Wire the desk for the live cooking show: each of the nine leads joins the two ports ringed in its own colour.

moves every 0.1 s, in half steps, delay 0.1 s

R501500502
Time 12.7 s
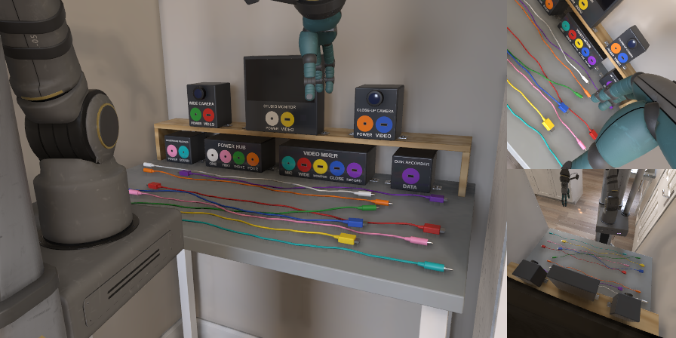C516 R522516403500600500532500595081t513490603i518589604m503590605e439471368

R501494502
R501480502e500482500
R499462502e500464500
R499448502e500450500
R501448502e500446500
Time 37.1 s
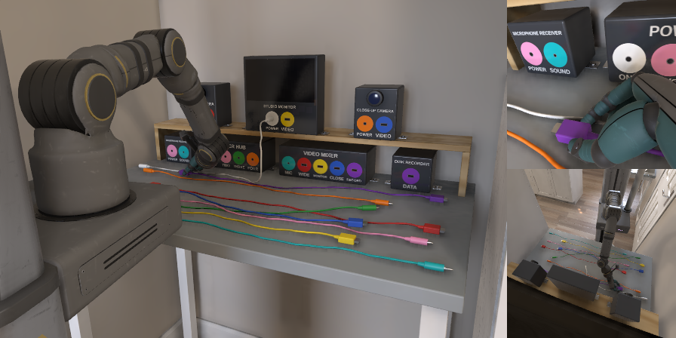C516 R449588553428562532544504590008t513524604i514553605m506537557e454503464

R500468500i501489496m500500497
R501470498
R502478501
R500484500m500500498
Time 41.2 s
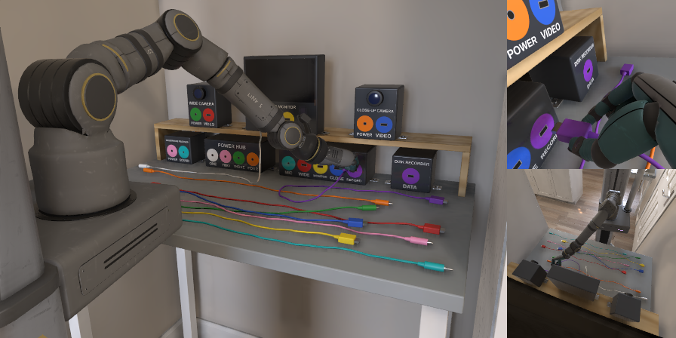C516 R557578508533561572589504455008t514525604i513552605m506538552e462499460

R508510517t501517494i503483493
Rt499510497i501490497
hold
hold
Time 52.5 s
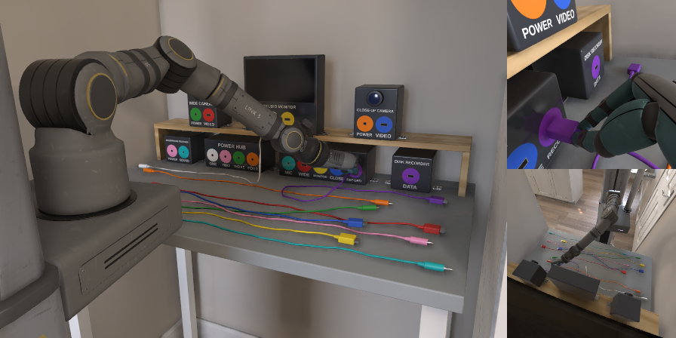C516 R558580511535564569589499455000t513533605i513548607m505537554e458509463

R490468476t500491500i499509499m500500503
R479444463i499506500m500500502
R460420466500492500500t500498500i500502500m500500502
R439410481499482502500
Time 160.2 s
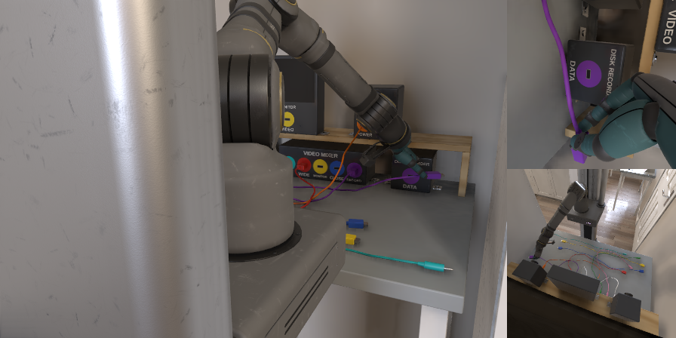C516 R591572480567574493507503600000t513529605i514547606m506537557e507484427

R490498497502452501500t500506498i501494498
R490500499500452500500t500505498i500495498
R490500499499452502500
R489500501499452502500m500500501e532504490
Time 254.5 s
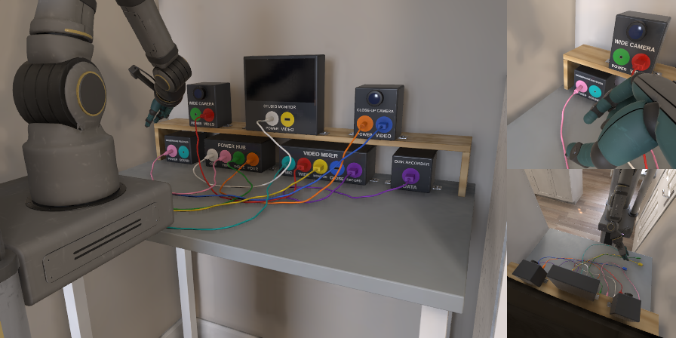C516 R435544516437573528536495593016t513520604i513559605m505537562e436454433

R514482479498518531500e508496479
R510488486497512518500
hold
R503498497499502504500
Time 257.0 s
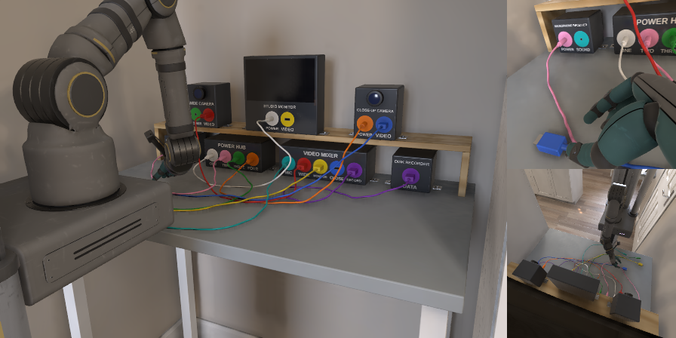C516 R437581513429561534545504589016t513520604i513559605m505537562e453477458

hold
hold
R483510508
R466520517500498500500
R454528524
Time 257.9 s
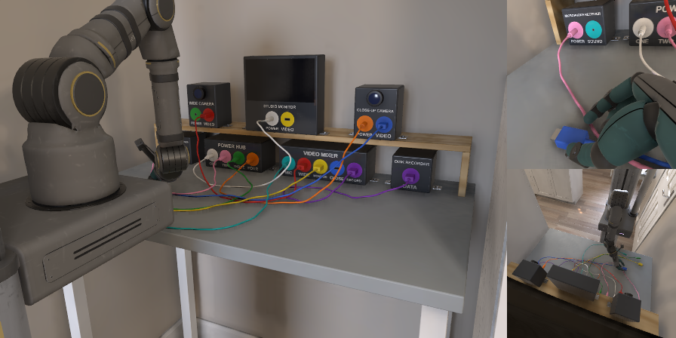C516 R429586518428562533545504589016t513520604i513559605m505537562e450482463

R493512504
hold
R500502500
hold
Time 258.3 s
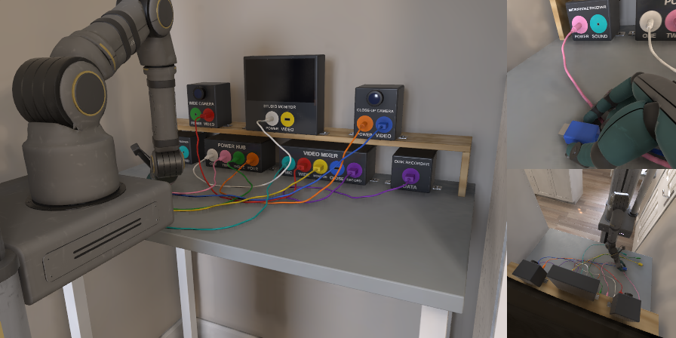C516 R427589519428562533545504589015t513520604i513559605m505537562e449485465

hold
Rt500505500i500496500
hold
R500500500500498500500t500505500i500495500
Rt500504500i500495500
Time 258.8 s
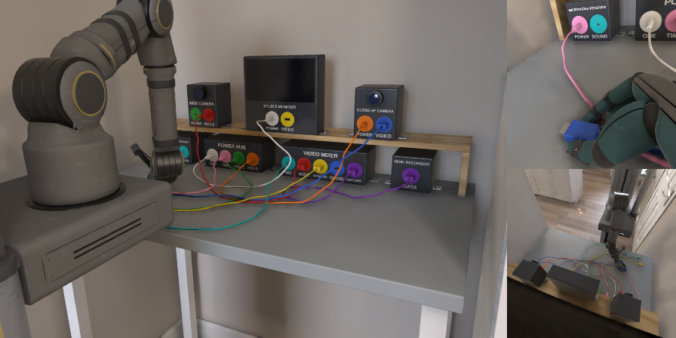C516 R427589519429562533545504589011t513523604i513556605m505537562e449485465

Rt500500499i500499500
Rt501511497i501489497m500500499
Rt502521493i503479492m500500497
Rt502524491i503477490
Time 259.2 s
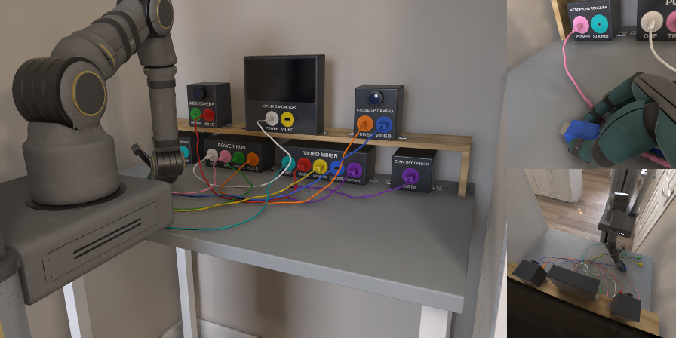C516 R427589519428562533544504590007t513526604i513554605m506537561e449485465

R500498500t501516495i502484494m500500497
R502494501t501511497i498488496m500500497
R502486501t502514496i494487495
R502474499t503512497i499488496m500500497
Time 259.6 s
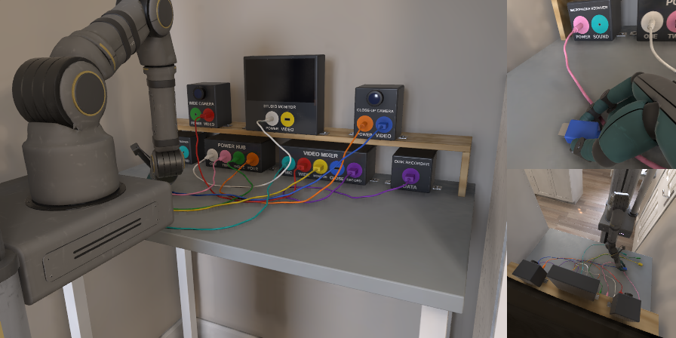C516 R427589519428562533544504590007t511526604i515554605m506537558e449485465

R501468498
R500470500m500500498
R500478500m500500498
R502484501
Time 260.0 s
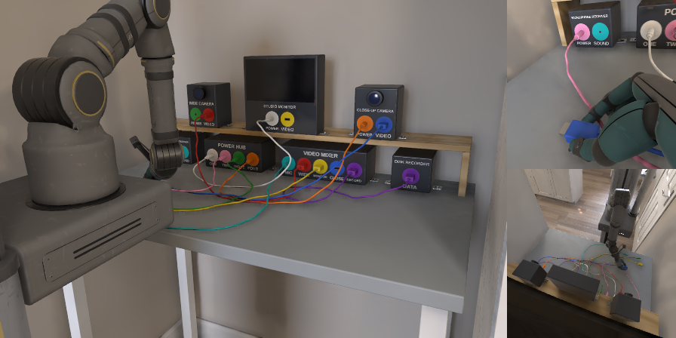C516 R427584519428562533544504590008t512525605i513554605m506537555e449481463

hold
Rm500501499
hold
R500498500
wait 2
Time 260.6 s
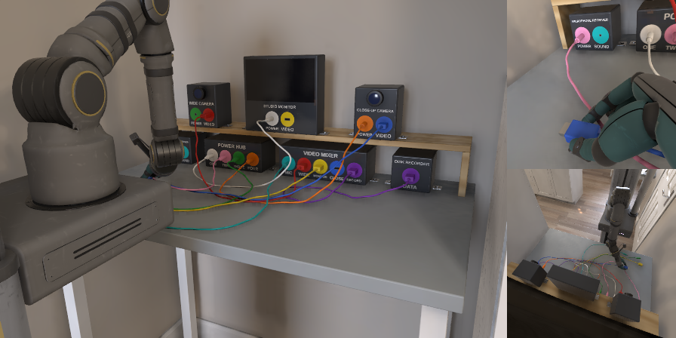C516 R427583519428562533544504590008t512525605i513554605m506538553e448479462

hold
R510488474506514508500
R519476447512526516500
R528468429516536523500
R534466424516538523500t502514496i502486496
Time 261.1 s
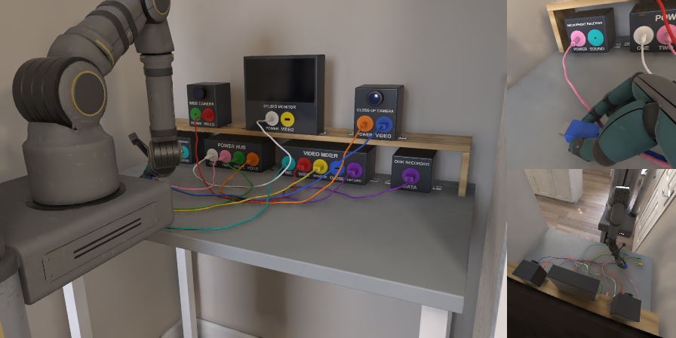C516 R428580514428556541551503586008t512525605i513554605m506538553e451478460

R545468428515536521500t502517494i502484494
R559470431514536518500t502519493i503481493
R579472439511534513500t502522492i503479492e536498475
R599476445507532510500t503524490i504477490e535494470
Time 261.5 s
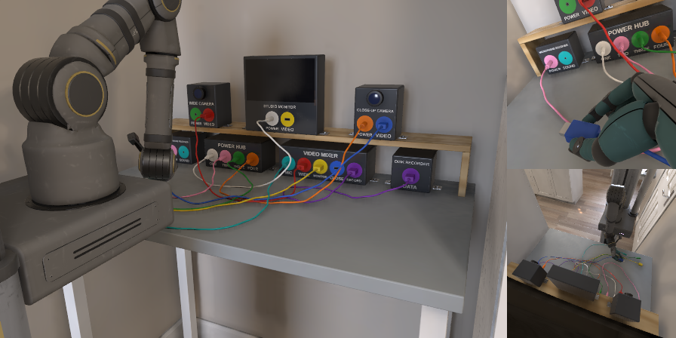C516 R435575504432545558566503575008t512526604i513553605m506538553e456478458

R616478452505530505500t503526489i505474488
R627480455501530502500t502519493i503481493m500500499
R633480456499530502500t501511496i502488496
R634480459500530500500
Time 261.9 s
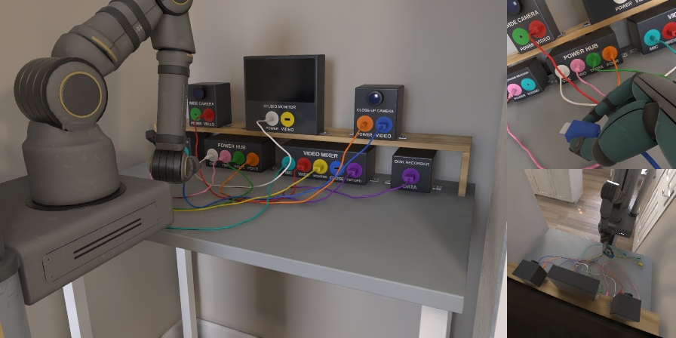C516 R453571496442540571579504562007t512526604i513554605m506538553e461476452

R631480462500530500500
R626482465500532500500
R618484471500536500500
R608488477500538500500
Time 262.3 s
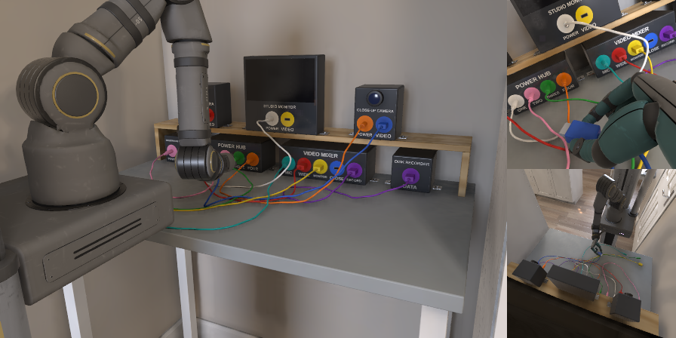C516 R478568489457540581589504545008t512525604i513553605m506538552e466473443

R596490485500542500500e498492491
R585492493498546499500
R577492499498548499500t501514496i502487496
R572494504500550500500t502517495i503484494
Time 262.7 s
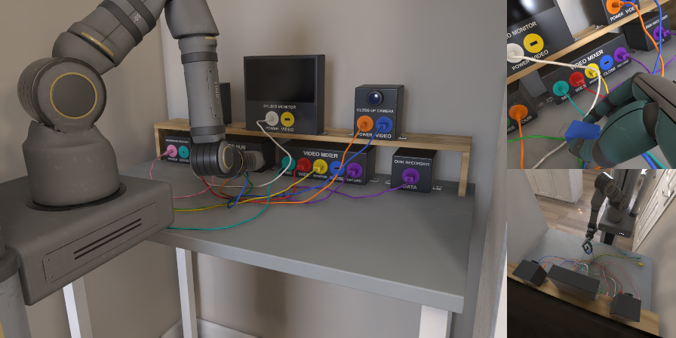C516 R493566487475540588597504525008t512525604i513553605m506538552e466472442

R570494503500550500500t502519494i503482493
R567494504500552500500t503522493i504479492
R567494506498552499500t503524491i504477490
R569494507498550499500t503526489i503474488
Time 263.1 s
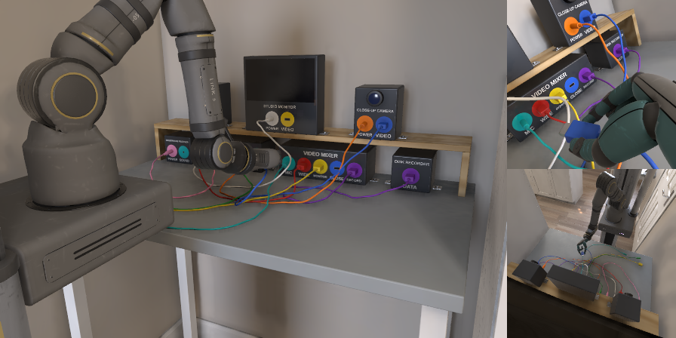C516 R508565488505541591600504493007t512526604i518553605m506538552e464471443

R569496507498550501500
R570498511499548502500t507525490
R571504520497544503500
R572510531493538502500
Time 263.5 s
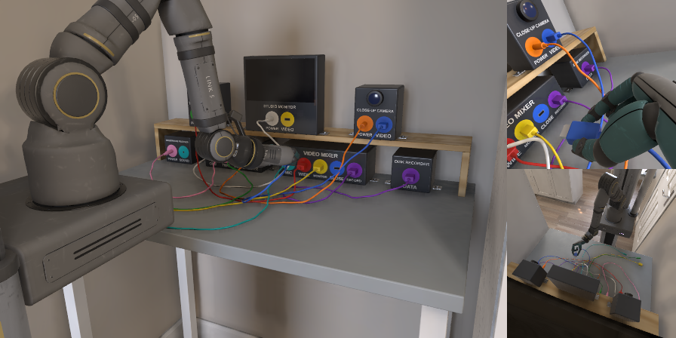C516 R520565489529542586594505466007t511526604i513553605m506538552e462472446

R574520546486528504500
R576530563483518508500
R580542579478506511500
R583550590476500512500
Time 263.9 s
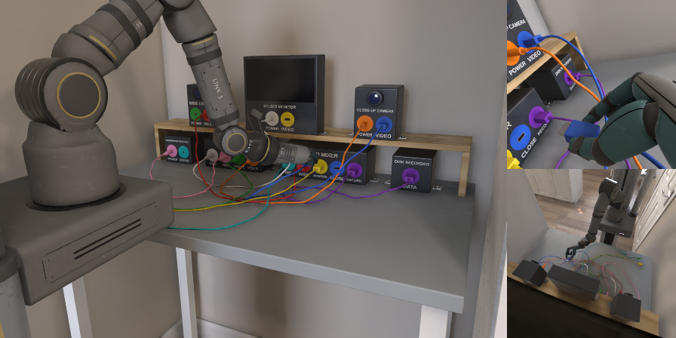C516 R533569497541549577587504451007t513526605i513553605m506538552e463478452

R581552596475496514500
R573550593478494512500
R553538577485494508500
R534526555e498560531
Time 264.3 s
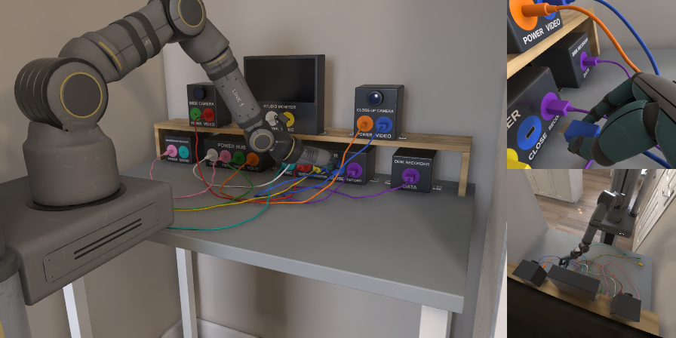C516 R546578512535561571588504452007t513526605i513553605m506538552e465492460

R518514532t503527489i505475489e496538520
R510506517e497522512
Rt501520493i503482493e498510506
Rt500512496i502488496
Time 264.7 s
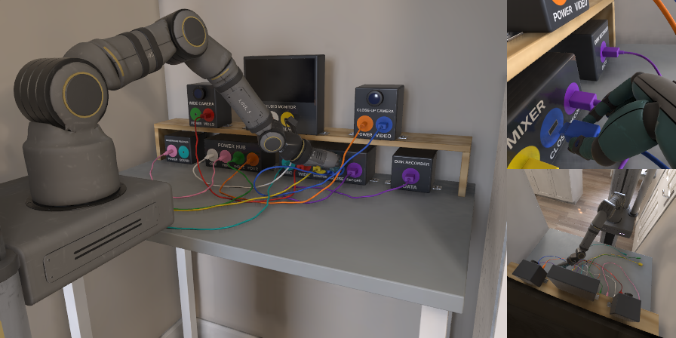C516 R549580518534563570588504453007t513526605i513553605m506538552e465497462

hold
hold
hold
hold
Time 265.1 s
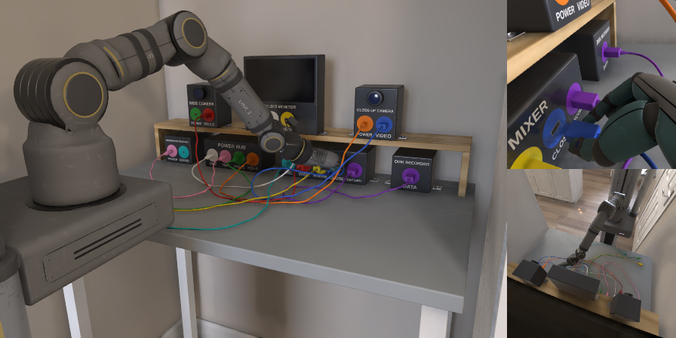C516 R549580518534563570588504453008t512525604i513553605m506538552e465497463

hold
hold
R501500502502498501500
R504500507502496499500
R506500510
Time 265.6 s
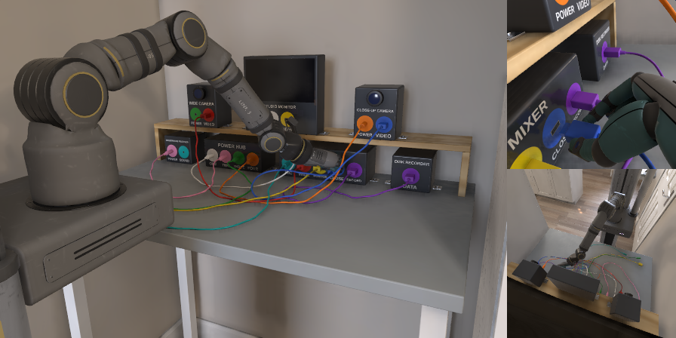C516 R549580518534563570588504454008t512525604i513553605m506538552e465497462

R507500510
R507500512
R505500512
hold
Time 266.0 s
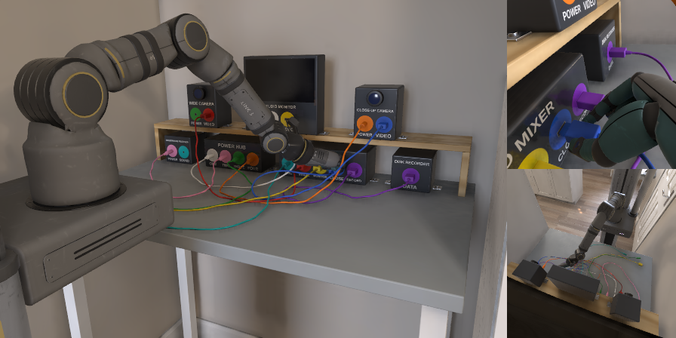C516 R550581520533562571589504455008t512525604i513553605m506538552e466499463

Rt501514496i502486495
Rt502516495i503483494
Rt503519494i503481493
Rt504521492i504479491
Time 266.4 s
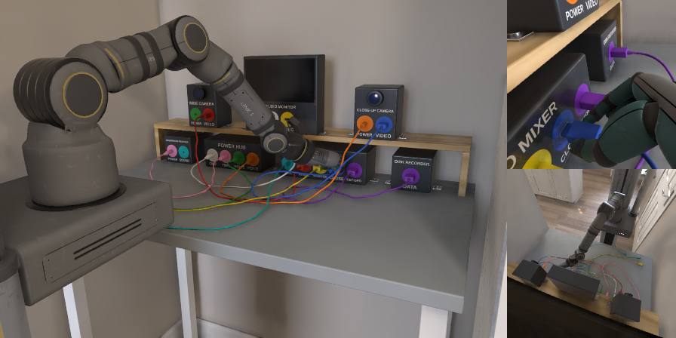C516 R550581521533562571589504455008t511525604i513553605m506538552e465499463

Rt504524491i504476490
R500500506t505531486i506470485m500500501
R500500508t505531485i504469483
R499500512t506531485i504468483
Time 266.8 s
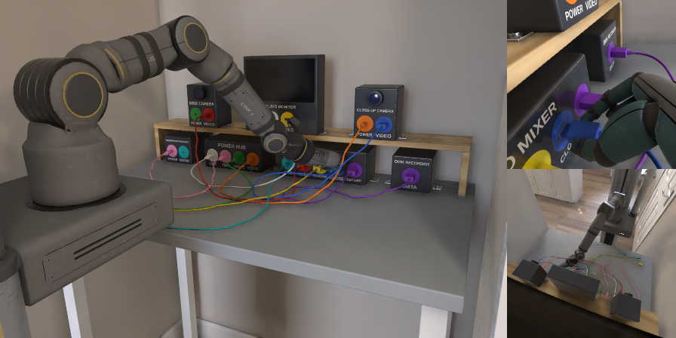C516 R550581520533562571589504454007t510527604i515553605m506538552e465499463

R500500515t507531485
Rt508531485i506469483
hold
hold
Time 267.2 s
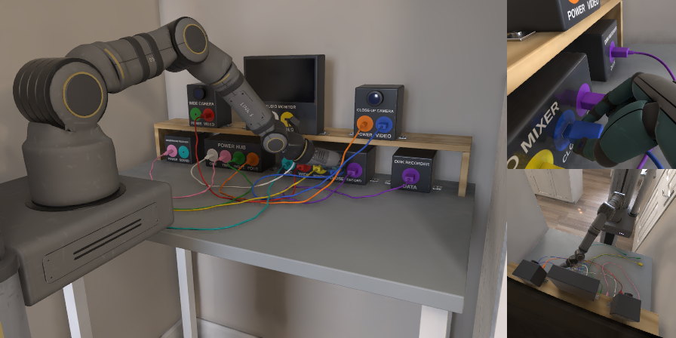C516 R550581521534562571589504454006t509527604i513554605m506538553e465500463

hold
hold
hold
R500500515
R501498519t510531485i507469484
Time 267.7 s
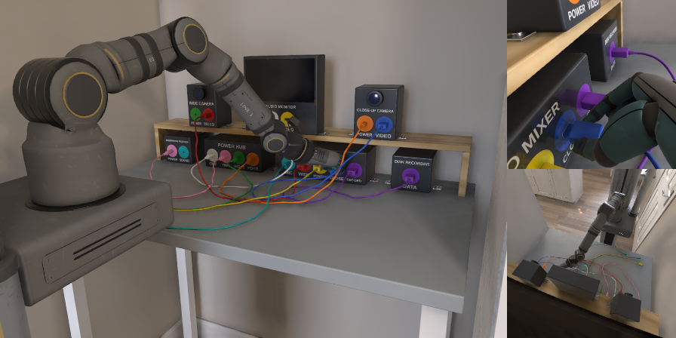C516 R550581521534562571589504454006t509527604i513554605m506538553e465500463

R504498522
R506498524
Rt508531485
hold
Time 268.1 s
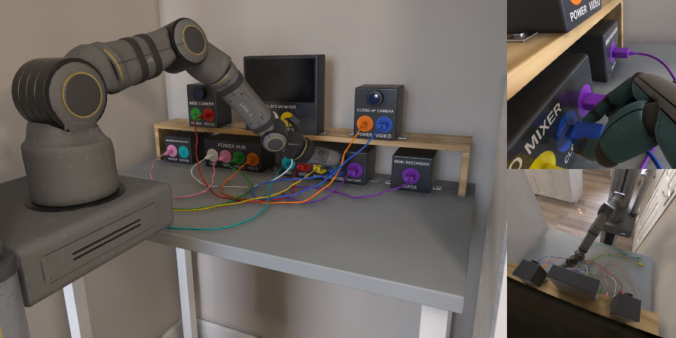C516 R551580522533563570589504454006t508528604i513554605m506538553e465501464

R503502519
R504502516
R503500513
R503500511
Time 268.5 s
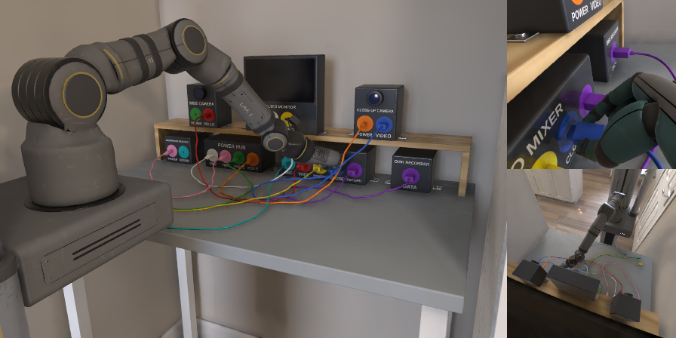C516 R551580522533563571589504454006t506528603i513554605m506538553e465501464

R503500511
hold
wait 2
Rt510534482i507465480
Rt511535481i508464479
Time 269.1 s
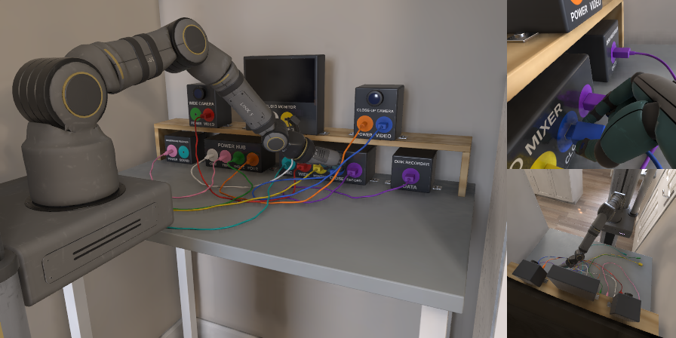C516 R551580522533562571589504454006t507528603i513554605m506538553e465500463

R504500516
R503500519
R502498521
R502498523
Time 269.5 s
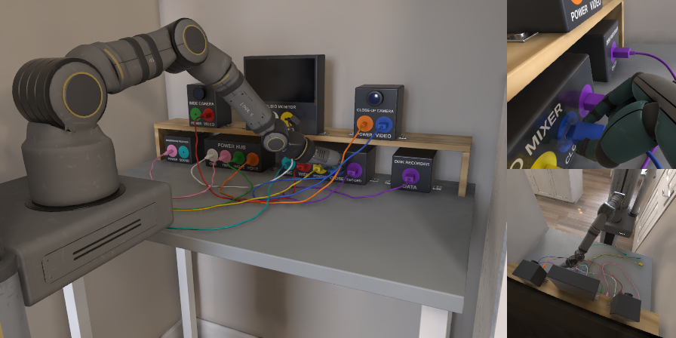C516 R551580522533562571589504454005t506528603i513554605m506538553e465501464

R502500523
hold
R502500521
hold
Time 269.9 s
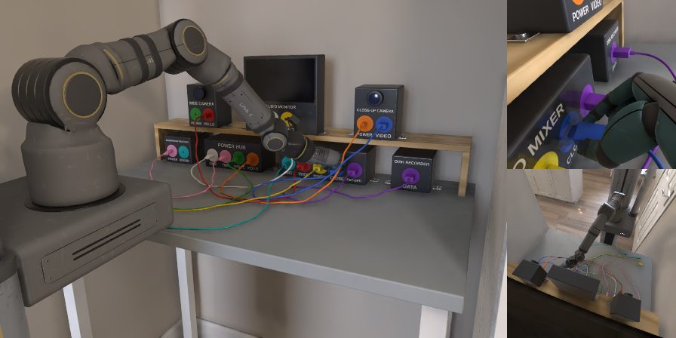C516 R551580522534563570589504454005t505529603i513554605m506538553e465501464

R502500521
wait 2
R502500523
R503498528
hold
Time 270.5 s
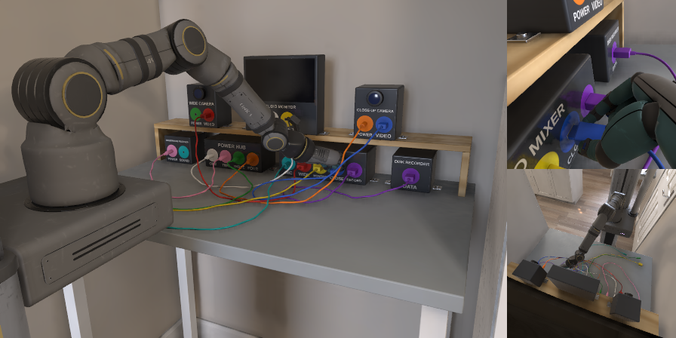C516 R551580522534563570589504454005t504529603i513554605m506538553e465501464

hold
hold
hold
R498500516
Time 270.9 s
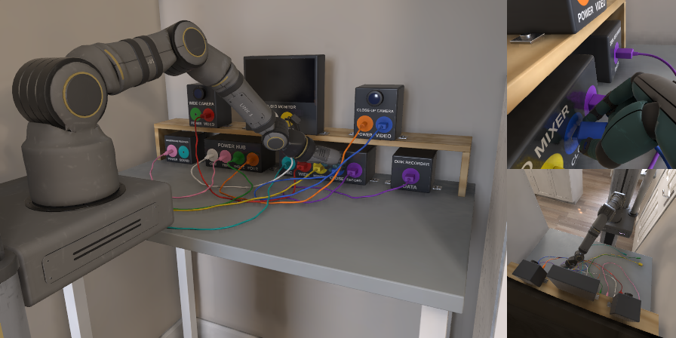C516 R551580523534563570589504454004t504531602i512556605m506538553e465502464

R496500513
R495498509
R496498507
hold
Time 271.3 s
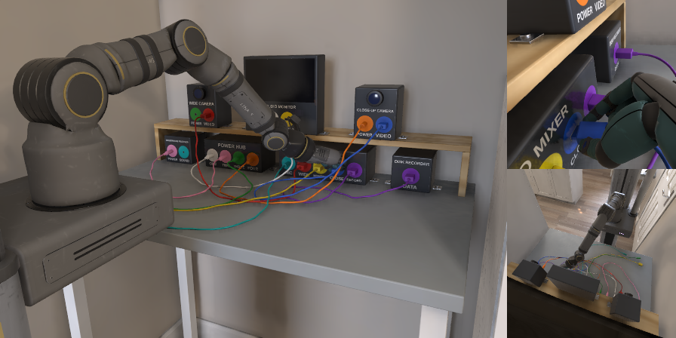C516 R551580523534562571589504454004t505530602i512556605m506538553e465501464

hold
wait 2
Rt506518493i504478492
Rt499500500i500499500
Rt500499500i499501500
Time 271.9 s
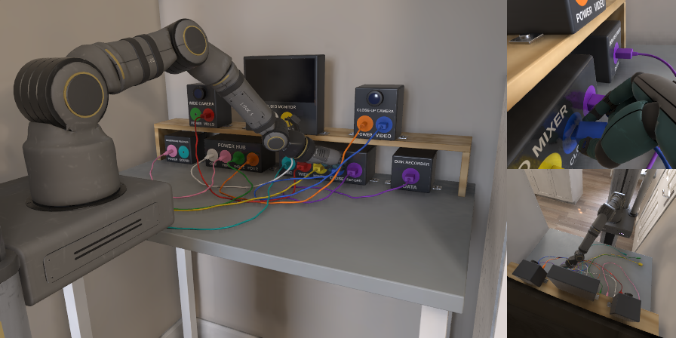C516 R551580523533562571589504454005t505530602i514557606m506538553e465501464

Rt500498500i499501499
Rt501497500i500500499
Rt501497500i501500499
Rt503491501i501503500m500499503
